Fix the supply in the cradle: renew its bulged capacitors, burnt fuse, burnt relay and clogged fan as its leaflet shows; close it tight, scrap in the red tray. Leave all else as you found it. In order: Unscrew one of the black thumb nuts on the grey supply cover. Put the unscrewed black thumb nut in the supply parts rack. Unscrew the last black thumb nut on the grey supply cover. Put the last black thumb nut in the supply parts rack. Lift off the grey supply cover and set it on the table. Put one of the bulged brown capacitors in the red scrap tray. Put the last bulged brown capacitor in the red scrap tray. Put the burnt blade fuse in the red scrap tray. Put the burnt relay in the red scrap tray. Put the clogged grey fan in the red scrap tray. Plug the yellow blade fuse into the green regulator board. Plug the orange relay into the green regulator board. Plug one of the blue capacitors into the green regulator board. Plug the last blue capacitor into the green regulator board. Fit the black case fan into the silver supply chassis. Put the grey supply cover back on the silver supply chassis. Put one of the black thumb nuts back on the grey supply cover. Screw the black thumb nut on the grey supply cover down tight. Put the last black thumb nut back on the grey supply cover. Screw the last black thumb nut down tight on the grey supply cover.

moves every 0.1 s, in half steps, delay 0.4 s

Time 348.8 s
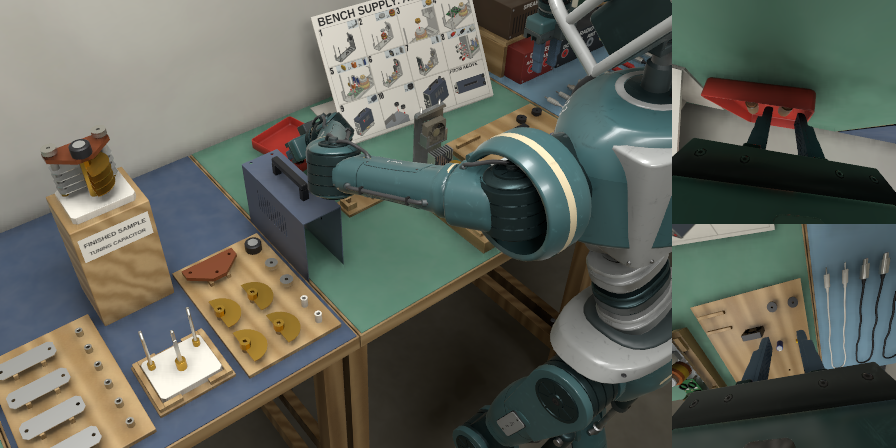C542 R603717614500600500583501557035e670665581 L463750588457567561418500443031e488684486

L507478493
L512468486
L518462481497500498500
L526456469493496493500
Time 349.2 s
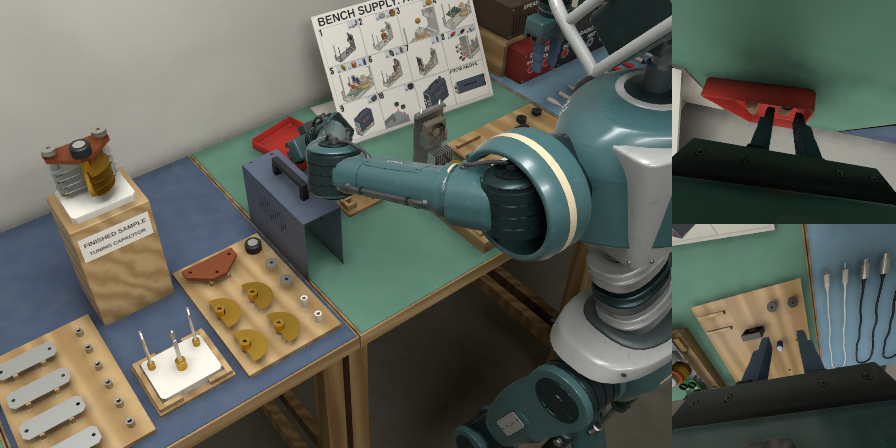C542 R603717614500600500583501557035e670665581 L463750588457567561418500443026e488683485

L536454459488492489500
L544452450483490486500
L554450447481488485500
L558448448480488486500
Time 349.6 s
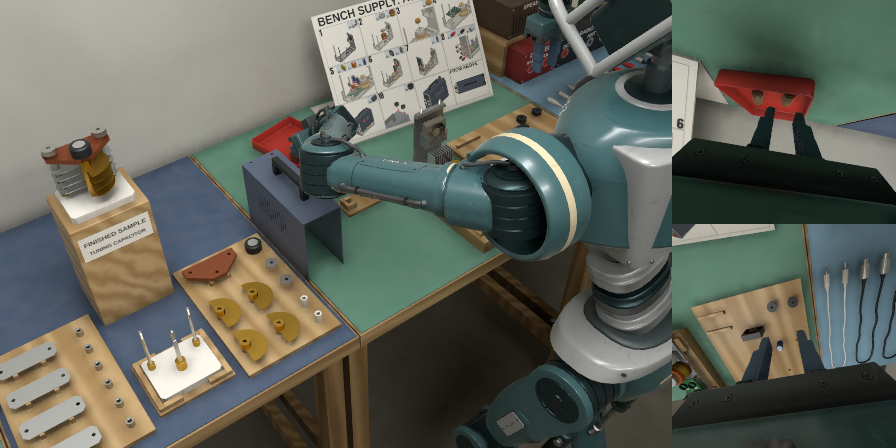C542 R603717614500600500583501557035e670665581 L467742585458568560418500442026e484678481

L557450449481488485503
L551462455484484481500
L547478460485478480496e502476504
Re500500500 L543488462488474479500
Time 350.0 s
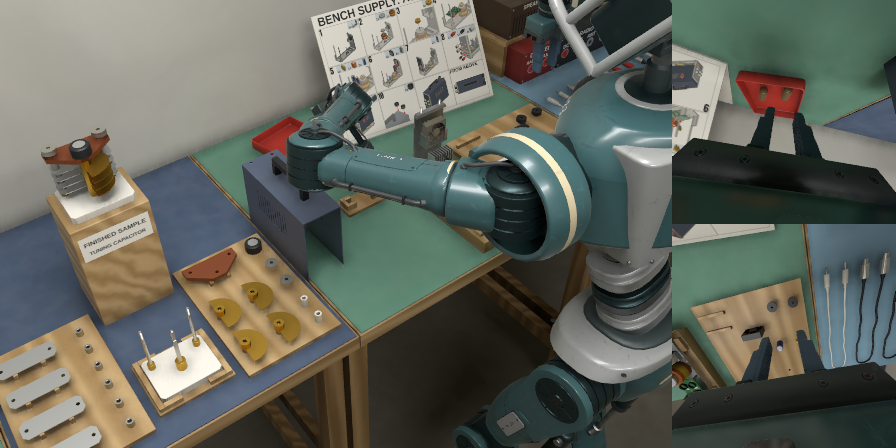C542 R603717614500600500583501557035e670665581 L476733575460577550423501437026e481671477

L542492461489472478494
L539496461489472478500
L538490466490472479500
L538492466489470478500e500492500
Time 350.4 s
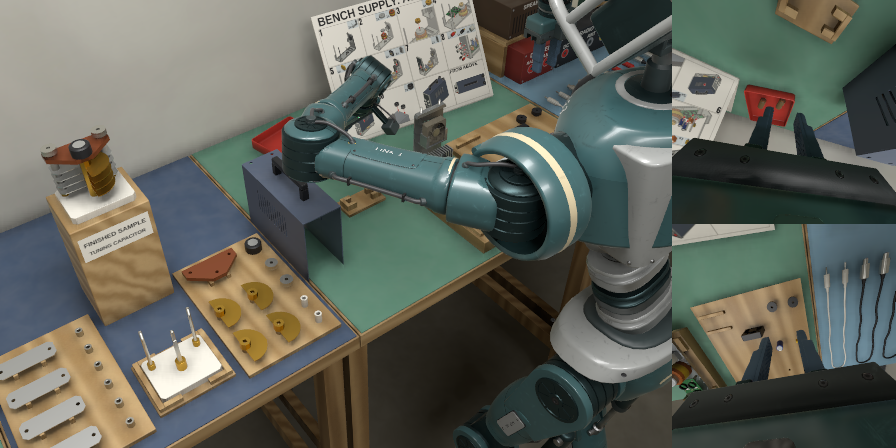C542 R603717614500600500582501557035e670664581 L488724564467588534433503426024e480664476

Re500500500 L538490466489472478500
L539492464490472479500
L539494461490472479497
L539490464490472479507
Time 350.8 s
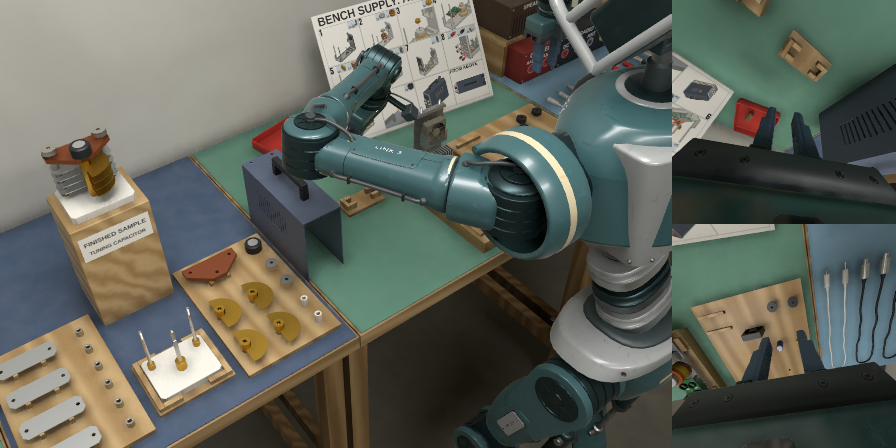C542 R603717614500600500582501557035e670664581 L497722556476595521451507413023e480664476

L538492466490472476500e497498491
Re500500500 L539492468490472476500
L540494470490472479500e497502491
Re500506500 L542496468493474478500
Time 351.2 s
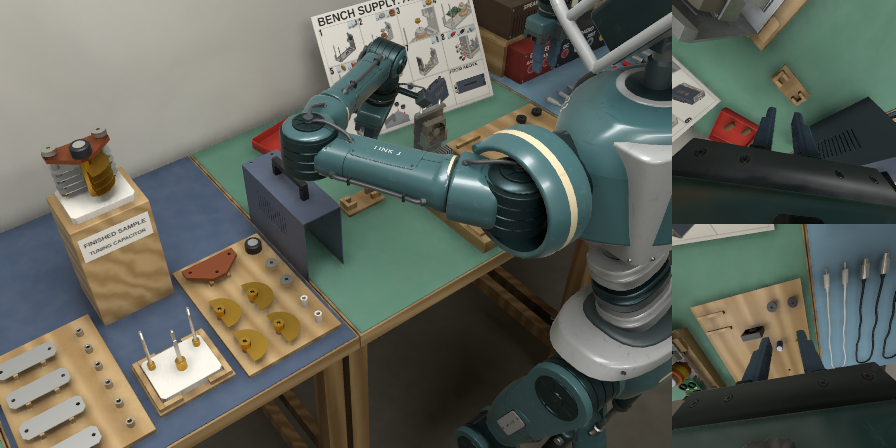C542 R603717614500600500582501557035e670665581 L505720548489599510472506404020e479665474

L540496470497474476497e490506476
Re500508500 L539506471501474474500
L539504476505474475500
L540508474507476473500
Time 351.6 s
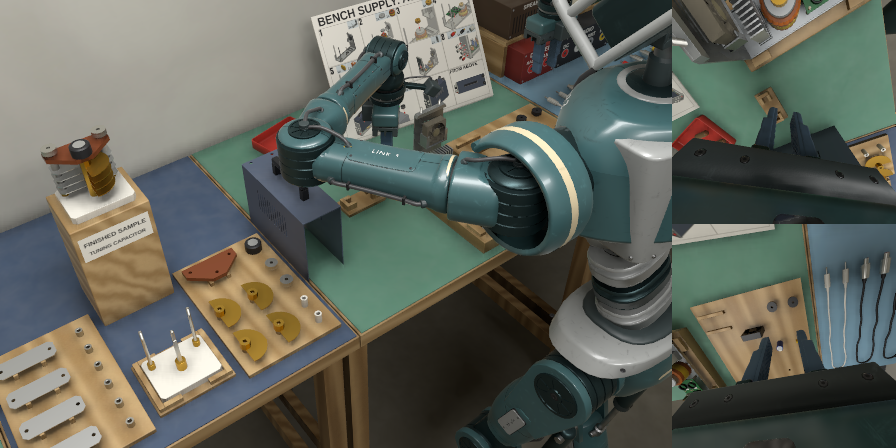C542 R603717614499600500583501557035e670664581 L514718541505600502494502400020e478665471

L540510474507476473500
L540508474507476473500
L541506475508476474503
L540506477508476474500
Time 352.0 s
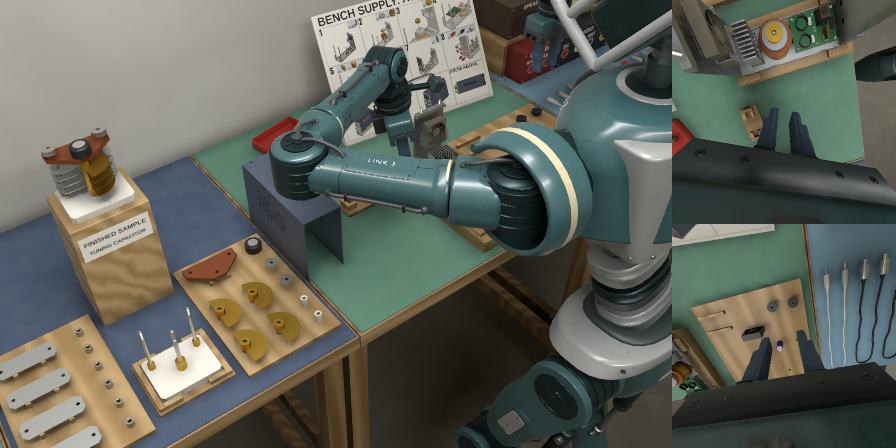C542 R603717614500600500583501557035e670665581 L523719534523597507515503401017e476669463

L538508477507474473494
L536510476507474473500
L536512479507476476500
L542520488506482480500
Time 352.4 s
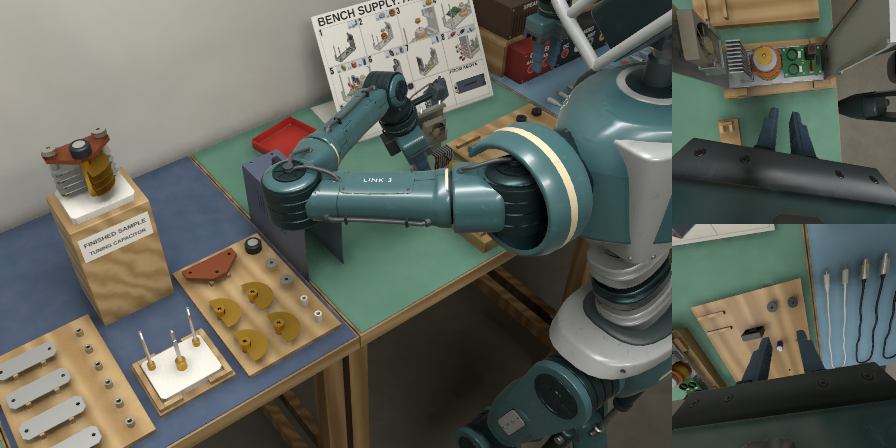C542 R603717614500600500582501557035e670665581 L532721529540590518534504406020e474674452

L547530499506488485500
L548532504506492487500
L543530505506494492500
L534524504503496495500
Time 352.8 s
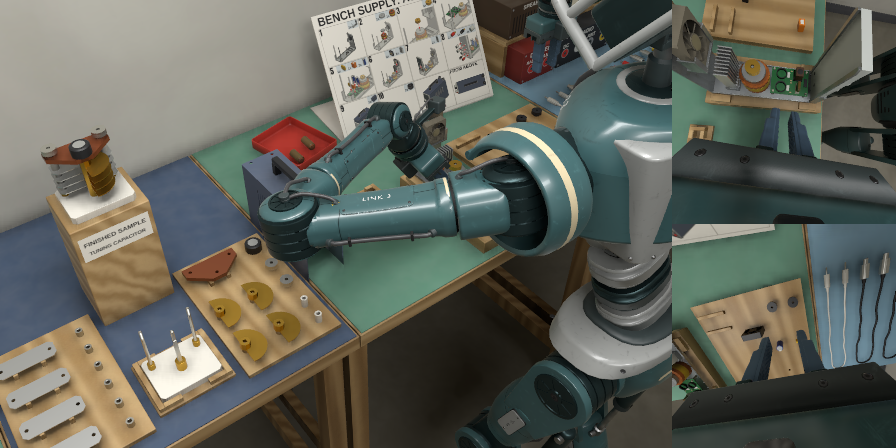C542 R603717614500600500582501557035e670665581 L540724524551580531551501414014e474678442

L527518504503498495500e500514514
Re500500500
L502500501
hold
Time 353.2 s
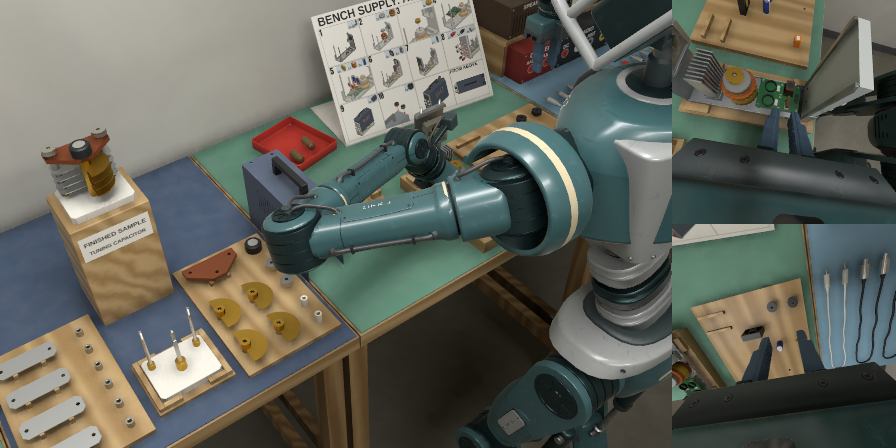C542 R603717614500600500583501556035e670665581 L550730525555574538556500417014e475684445

L500502500
hold
L503504502
L505506503
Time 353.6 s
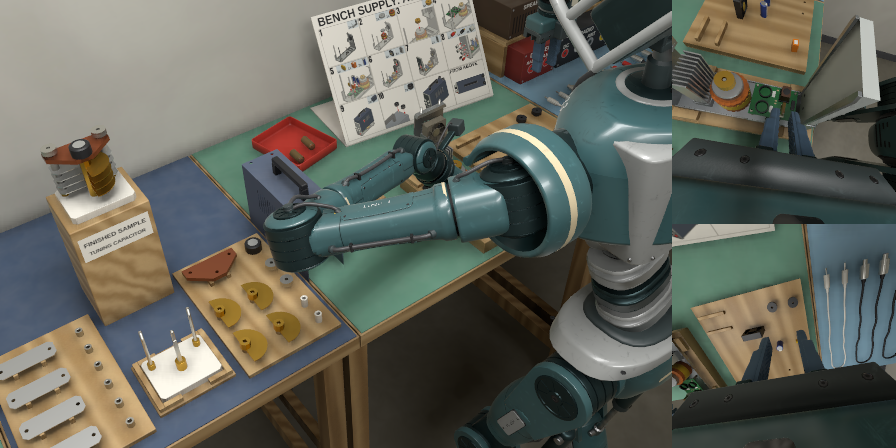C542 R603717614500600500582501557035e670665581 L553732525556573539557500418014e475684446

L505508503
L507508505
L507510505
L507510505
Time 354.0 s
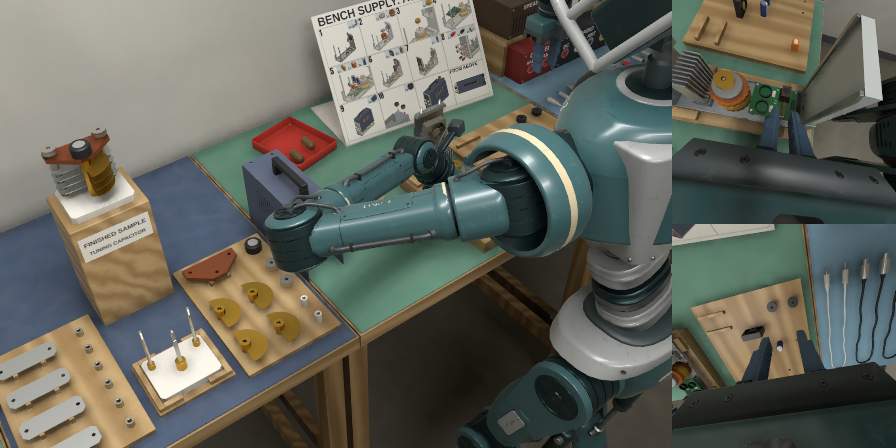C542 R603717614500600500582501557035e670665581 L553732526556573539557500418014e475684447

L507508505
L505508503
L505510503
L507510505499498502500
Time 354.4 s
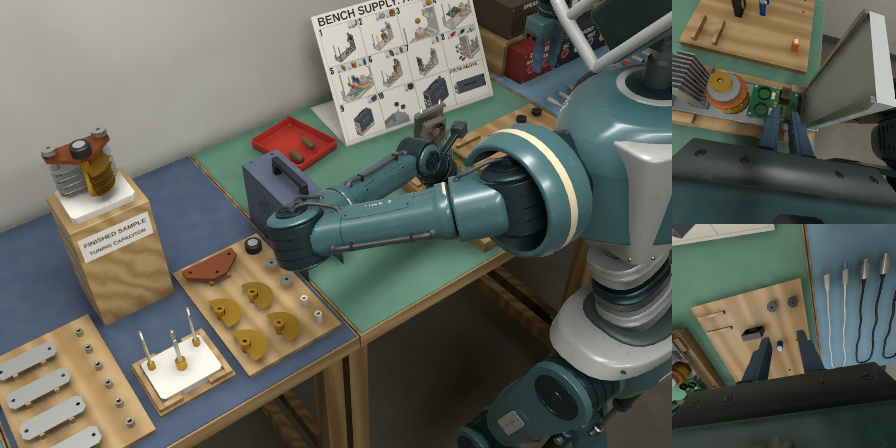C542 R603717614500600500583501557035e670665581 L554734527556573539557500418014e476686448

L507508505
L508508503
L505510503
L503510502
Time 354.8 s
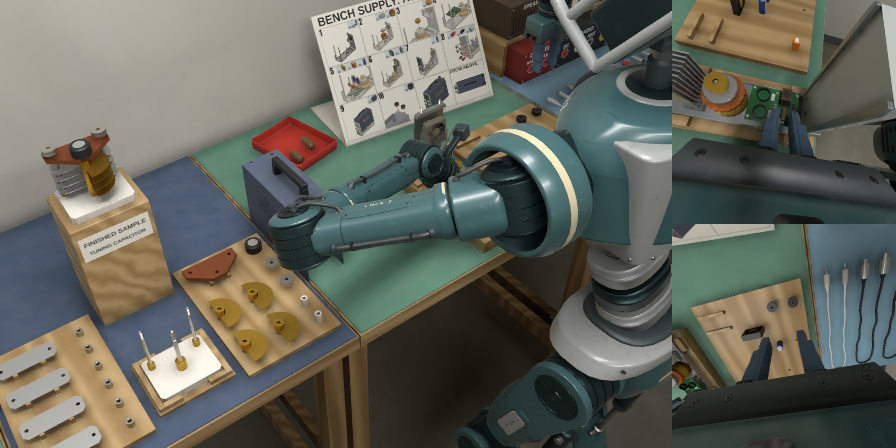C542 R603717614500600500583501557035e670665581 L556736528556573539557500418014e476687450

L502506501
hold
hold
L500500500500500500486
